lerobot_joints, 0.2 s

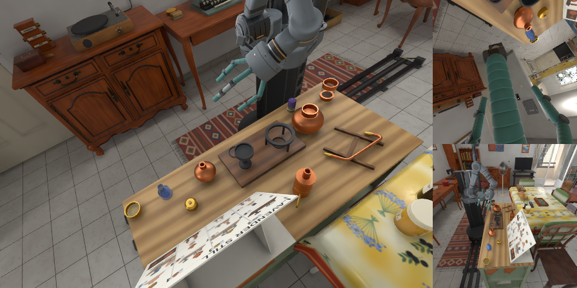R joints -14 -49 15 131 -77 81 -74, 495 111 244, 55 -57 -61, 56 79 -22, 128. Torso joints 693. Base. Camera 887 503 722, -38 -48 -79, -63 76 -16
{"j1.pos": -14.4, "j2.pos": -49.2, "j3.pos": 14.8, "j4.pos": 131.3, "j5.pos": -76.6, "j6.pos": 81.5, "j7.pos": -74.1, "grip.pos": 100, "t1.pos": 692.8, "forward.pos": 0.0, "left.pos": 0.0, "turn_left.pos": 0.0}

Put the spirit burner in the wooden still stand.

{"j1.pos": -14.5, "j2.pos": -49.3, "j3.pos": 14.8, "j4.pos": 131.3, "j5.pos": -76.6, "j6.pos": 81.5, "j7.pos": -74.0, "grip.pos": 100, "t1.pos": 692.8, "forward.pos": 52.5, "left.pos": -18.2, "turn_left.pos": 3.6}
